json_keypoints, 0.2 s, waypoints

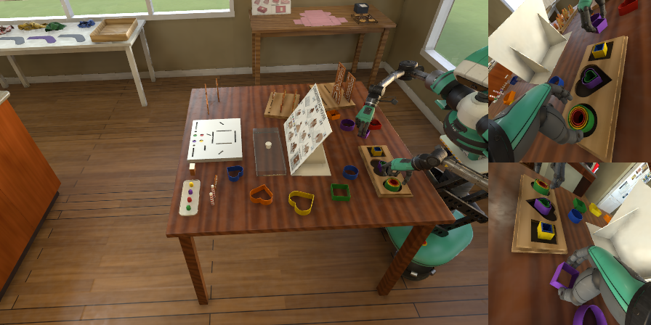R 462 -193 47, -1 2 -100, 62 79 1, 43, tips 15 17 124, 24 74 125, 7 74 125, -10 42 57, -22 41 51. L 451 173 69, 0 -1 -100, -66 75 -1, 67, tips 15 -6 125, 24 -87 126, 6 -88 126, -10 -40 63, -21 -39 57. Base. Camera 1130 1071 1033, -1 -73 -68, -100 4 -3
{"right": {"points": [462.5, -195.5, 167.3, 442.6, -217.7, 46.9, 481.1, -168.5, 47.7], "thumb": [15.3, 16.5, 124.2], "index": [24.0, 74.1, 125.3], "middle": [6.6, 73.9, 125.3], "ring": [-9.6, 41.9, 56.7], "little": [-21.5, 41.0, 51.4]}, "left": {"points": [451.2, 173.6, 189.3, 422.5, 205.2, 69.1, 480.0, 140.4, 69.6], "thumb": [15.5, -5.9, 124.6], "index": [23.9, -87.5, 125.7], "middle": [6.3, -87.6, 125.5], "ring": [-9.7, -40.5, 63.3], "little": [-21.3, -39.3, 57.2]}, "base": [0.0, 0.0, 0.000]}

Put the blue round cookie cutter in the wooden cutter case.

{"right": {"points": [462.7, -185.5, 187.3, 446.0, -201.2, 67.0, 478.5, -165.1, 67.6], "thumb": [16.3, 28.4, 122.7], "index": [22.9, 69.3, 124.6], "middle": [6.4, 67.3, 123.5], "ring": [-10.7, 42.8, 55.8], "little": [-21.2, 41.0, 51.3]}, "left": {"points": [471.1, 162.8, 209.3, 437.1, 200.5, 89.2, 504.6, 123.6, 89.5], "thumb": [14.6, 1.7, 124.6], "index": [23.9, -95.7, 125.7], "middle": [6.3, -96.1, 125.5], "ring": [-9.7, -40.0, 65.3], "little": [-20.7, -38.8, 59.3]}, "base": [0.3, -0.3, -0.001]}
